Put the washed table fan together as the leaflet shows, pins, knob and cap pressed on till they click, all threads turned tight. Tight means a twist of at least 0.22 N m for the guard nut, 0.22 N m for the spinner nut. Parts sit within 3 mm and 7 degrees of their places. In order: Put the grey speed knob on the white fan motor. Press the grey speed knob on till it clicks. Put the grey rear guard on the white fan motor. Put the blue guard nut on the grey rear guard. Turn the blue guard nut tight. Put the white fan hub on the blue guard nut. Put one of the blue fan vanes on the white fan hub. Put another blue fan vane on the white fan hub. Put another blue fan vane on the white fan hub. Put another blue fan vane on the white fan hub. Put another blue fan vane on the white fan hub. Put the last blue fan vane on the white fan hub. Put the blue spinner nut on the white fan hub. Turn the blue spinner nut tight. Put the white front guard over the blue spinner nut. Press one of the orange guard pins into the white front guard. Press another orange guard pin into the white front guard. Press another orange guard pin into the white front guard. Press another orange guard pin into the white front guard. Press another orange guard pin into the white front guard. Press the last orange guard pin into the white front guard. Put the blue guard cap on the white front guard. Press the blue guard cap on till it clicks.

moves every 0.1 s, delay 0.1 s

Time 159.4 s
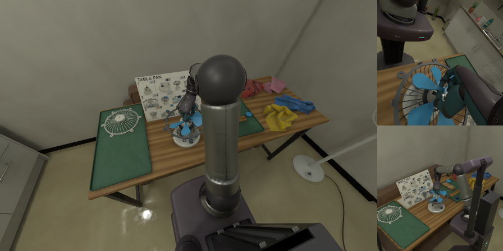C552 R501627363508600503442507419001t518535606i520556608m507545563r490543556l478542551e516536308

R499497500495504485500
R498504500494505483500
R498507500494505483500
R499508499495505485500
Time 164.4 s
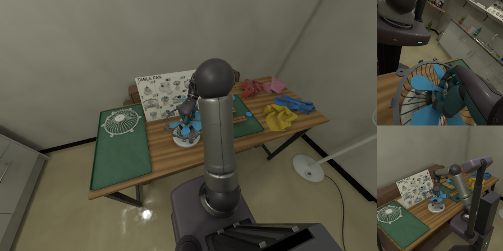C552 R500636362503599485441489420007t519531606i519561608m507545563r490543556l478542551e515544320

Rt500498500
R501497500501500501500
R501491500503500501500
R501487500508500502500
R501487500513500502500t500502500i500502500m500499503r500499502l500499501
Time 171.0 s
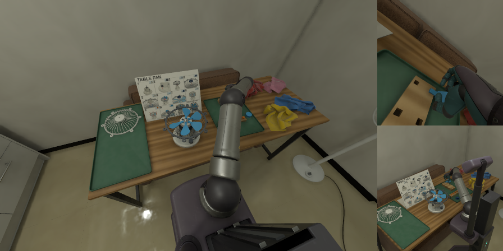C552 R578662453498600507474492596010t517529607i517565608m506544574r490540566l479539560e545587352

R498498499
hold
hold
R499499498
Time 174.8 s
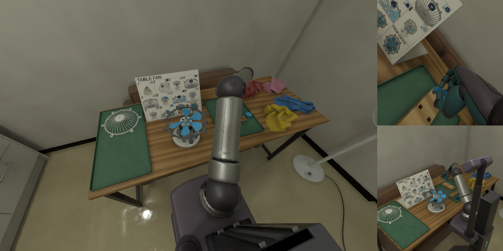C552 R560644436504600504434500575002t517534606i518557608m506545563r490541557l478542552e537568344

R452474455499461493500e477471478
R452476454500461493500
R452478453501461493500
R452479452502461493500
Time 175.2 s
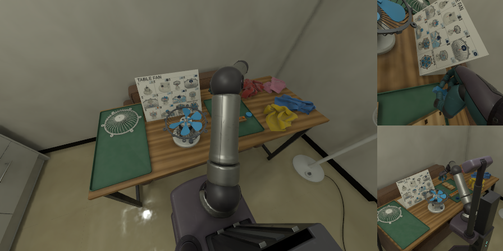C552 R543635421511599508408507538002t517534606i518557608m506545563r490543556l478542551e529556336

R451480452503460493500
R451481452504460493500
R452483452504461494500e480476465
R452485451505461494500
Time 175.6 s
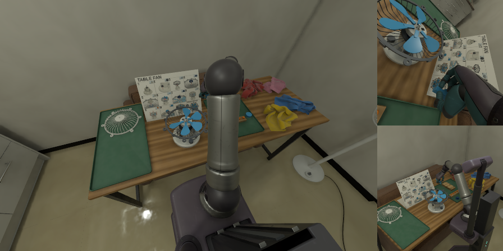C552 R526629405513597518401515492002t517534606i518557608m506545563r490543556l478542551e522546324

R452487451505462495500
R452489451506462496500
R452492451506463497500
R453496452506465498500
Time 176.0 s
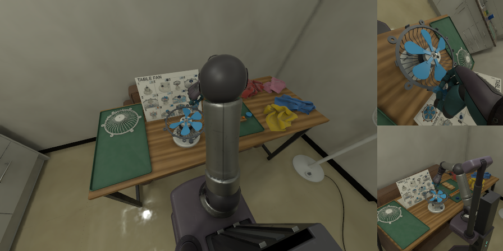C552 R509624389508595530416523450002t517534606i518557608m506545563r490543556l478542551e517537310

R455501453505468499500
R461506459504474500500
R469510467503483500500
R480510478502491500500
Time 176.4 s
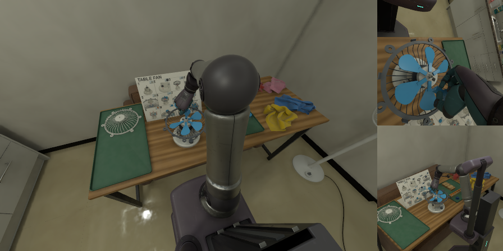C552 R493625374497593538440528425002t517534606i518557608m506545563r490543556l478542551e517533298

R490507489501496500500
hold
hold
hold
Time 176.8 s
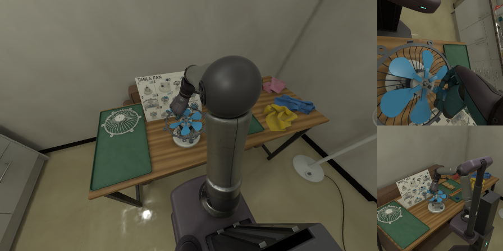C552 R489627370495592539444530422002t517534606i518557608m506545563r490543556l478542551e517532296

hold
hold
hold
R503499499
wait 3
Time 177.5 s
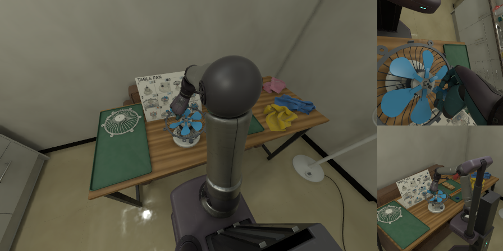C552 R490627370495592539444529422002t517534606i518557608m506545563r490543556l478542551e517532296

hold
R500504498499499500500
R500509497
R500512497499499500500
R501511498
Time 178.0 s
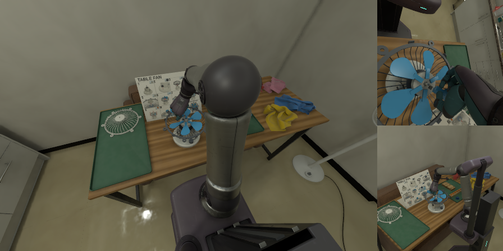C552 R490629369495592538445529422002t517534606i518557608m506545563r490543556l478542551e517532296

R501509499
R501507499
R501505499
R501503498
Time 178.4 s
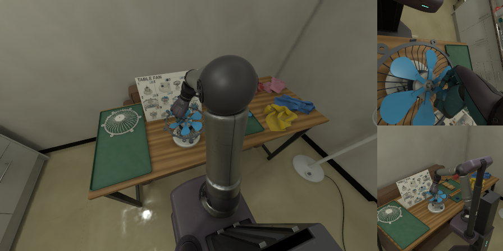C552 R490632369494593537445528421002t517534606i518557608m506545563r490543556l478542551e516533298

R502502497
R502501496
R502501496499500499500
R502501497497500499500
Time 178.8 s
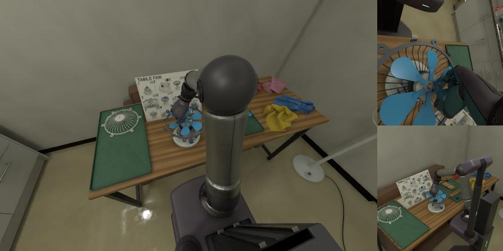C552 R490633368494593537445528421001t517534606i518557608m506545563r490543556l478542551e516533298

R501501499492500498500e491506513
R501502502487500497500
R500504505482500496500
R500506507479500495500
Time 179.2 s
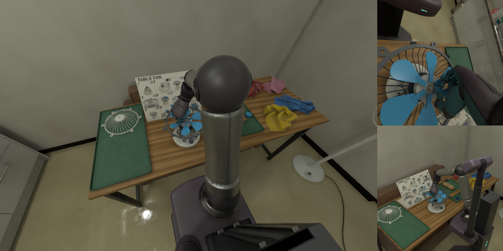C552 R490634368497595530446523419001t516534606i518557608m506545563r490543556l478542551e514534301

R500507506480500495500
R500507504483499496500
R500505502489499498500
hold
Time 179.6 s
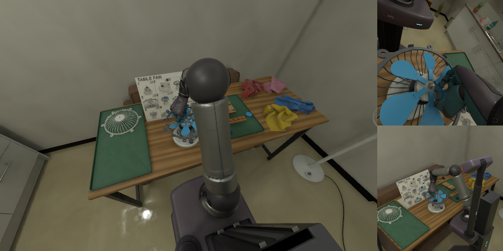C552 R490636369502600507447507416002t517534606i518557608m506545563r490543556l478542551e510541314

R501501500
hold
hold
Rt501504498i501496498
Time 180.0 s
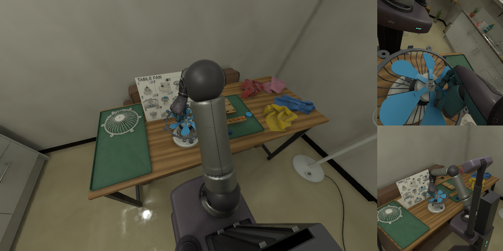C552 R490637369503600502447503415002t517534606i518557608m506545563r490543556l478542551e509543317

Rt499500500i500499500
Rt500498500i500502500
Rt500496500i500504500
hold
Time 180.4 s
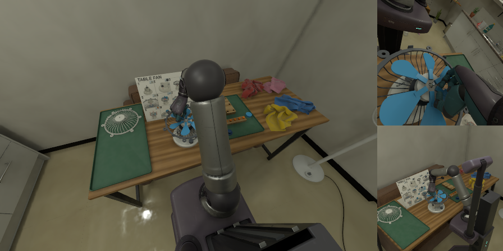C552 R490637369503600502447503415003t517533606i518558608m506545563r490543556l478542551e509543317

hold
R501497499i499502501
R501490499t500498501
R501481499
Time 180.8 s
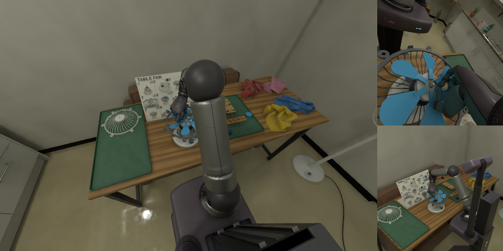C552 R490636369503600502447503415007t517531606i518561608m506545563r490543556l478542551e509543317

R501473499t500501500i500502499m500499503r500499502l500499501
R501470499t500502500i500501499m500499506r500497503l501498505
R501472499r500498506l500499503
R501479500m500500506r500499504l501498505
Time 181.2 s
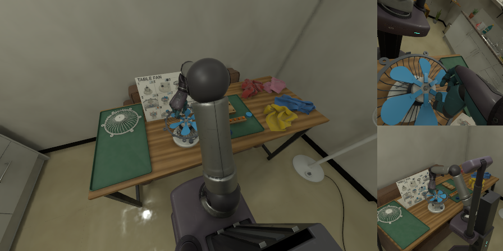C552 R490627369503600502447503415007t517531606i518562608m506544567r490541558l478541554e510541314

R501489500m500500506l500500503
Rr500500502
Rr500500502l500500502
R501499499r500500502
Rm500500501r500500502
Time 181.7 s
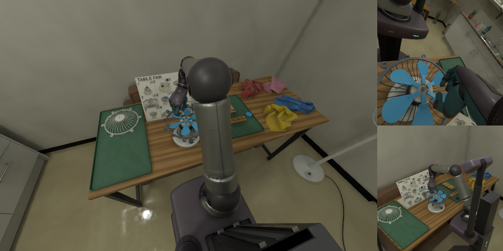C552 R490623369503600502447503415006t517532606i518562608m506543573r490540563l478540558e511540313

Rt500499501i500501502
Rt501492509i499510511m499501512
Rt501477517i501525518m498513534r500500501
Rt498464516i504536514m499542548r500500501l501500501
Rt500466508i506531505m501555537r500500501
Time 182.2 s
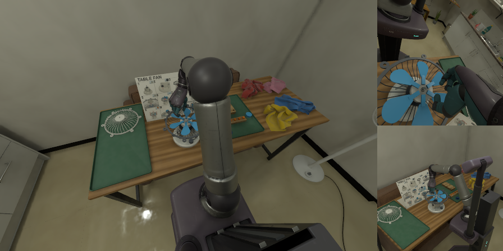C552 R490623369503600502447503415021t518523616i517574620m506544588r490540565l478540558e511540313

Rt497478500i505517499m502544518r500500501
Rt498490498i503506498m501528502l500499501
hold
hold
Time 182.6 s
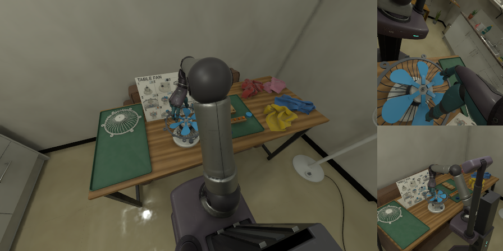C552 R490623369503600502447503415096t516489624i523605625m506600626r490540566l479540559e511540313

R511493500500504500500t500511501i500490500m500489500
R523487500500509500500t500516501
R539486501500515500500t500515501i500491499m500488500e511493492
R548491501500518501500t500512500i500491499m500488500
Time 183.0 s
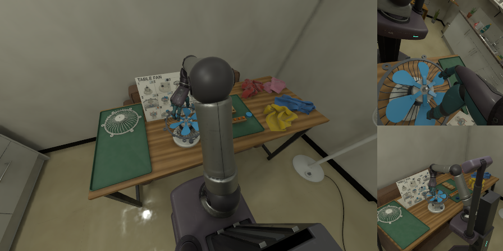C552 R493621369503600502444503417083t515497624i523594626m506597625r490540566l479539560e513539311

R553496502500521501500t500514500i500489500m500488500
R554501502500522501500t500514500i500487500m500488500
R554505502499523501500t500501500i500497500m500496500
R554508501499523500500t500503500i500498500m500498500r500500499l500500499
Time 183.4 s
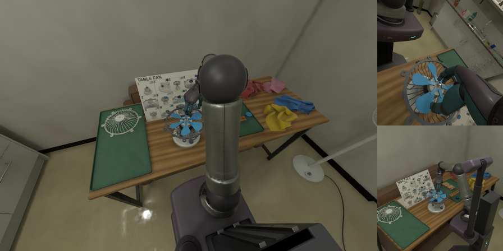C552 R512620370502600501423502436050t515516624i523580625m506581625r490540566l479539560e519537309

R555511502500523500500t500502500i500496500m500495500r499500500
R555514501500522500500t500503500r499500500
R555518502500522501500t500500499i501500500m500499500r500500501e514506512
R555521501500522501500t500506499i500498500m500497499r500500499e514509516
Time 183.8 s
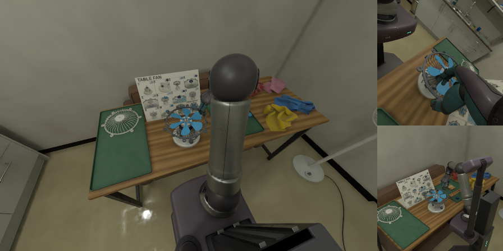C552 R529623371502600500410502456045t515517624i523577625m506577625r490540566l478539559e524537311

R555526502501522501500t500502500m500499500r501500500
R555530501501521500500t500504500i500497500m500497500
R552536501500520500500t500499500i500499500m501500500
R549540501500518500500t500499500
